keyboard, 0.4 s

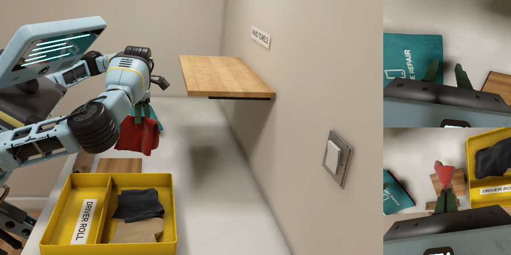R -152 440 1058, -2 99 11, 10 12 -99, 3. L -157 550 1375, 17 99 3, 11 1 -99, 40. Base. Camera 661, 2 40 92, 100 -5 0

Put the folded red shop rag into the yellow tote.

R> d9 f1 s46 i3 x3
